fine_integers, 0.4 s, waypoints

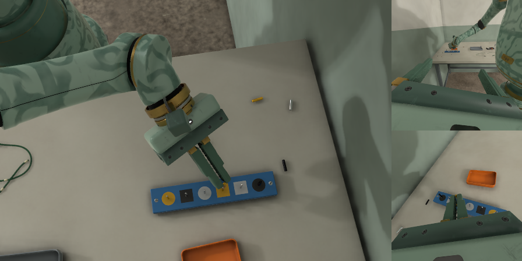R 381 -630 62, 32 -77 -56, -92 -38 0, 4. L 358 108 234, -7 -99 -8, -96 9 -26, 110. Camera 325 -744 658, 7 31 -95, 96 -27 -2
38065,-62984,6176,19879,-13276,10542,409,35827,10781,23361,10631,-14922,12995,11000

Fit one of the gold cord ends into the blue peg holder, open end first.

37955,-63055,5988,19869,-13266,10515,14,35808,10774,23268,10626,-14922,13000,11000
